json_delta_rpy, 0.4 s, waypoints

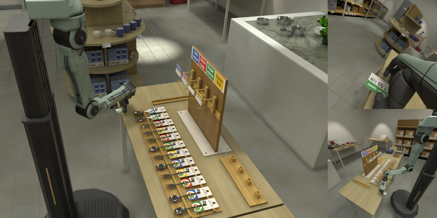R 298 402 11, 0 3 -100, -18 98 3, 33, tips 21 21 132, 21 92 134, 8 53 90, -13 49 79. Base. Camera 242 -1398 1201, 15 82 -55, 99 -17 2

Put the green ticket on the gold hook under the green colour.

{"arm": {"position": {"x": 0.5, "y": 1.3, "z": -19.6}, "rotation": {"roll": 0.0, "pitch": -0.1, "yaw": 0.0}, "thumb": {"thumb_x": -0.3, "thumb_y": -0.1, "thumb_z": 0.1}, "index": {"index_x": -0.4, "index_y": 0.6, "index_z": 0.4}, "middle": {"middle_x": 0.0, "middle_y": -0.2, "middle_z": 0.2}, "ring": {"ring_x": 0.0, "ring_y": 0.0, "ring_z": 0.1}}}
